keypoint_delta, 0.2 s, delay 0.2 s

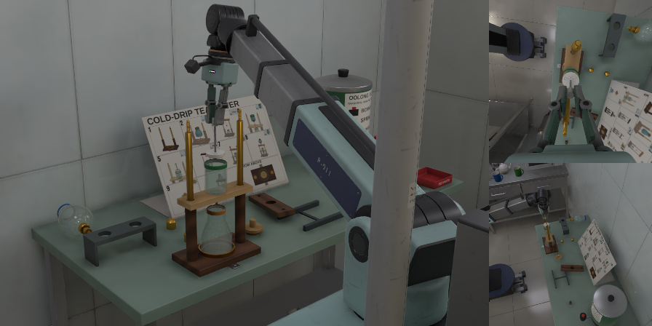R -70 424 1528, -11 99 -13, -77 0 64, 13. Base. Camera 791, 0 33 94, 100 0 0

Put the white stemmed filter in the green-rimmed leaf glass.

R500510500491500507509500491 B500500500
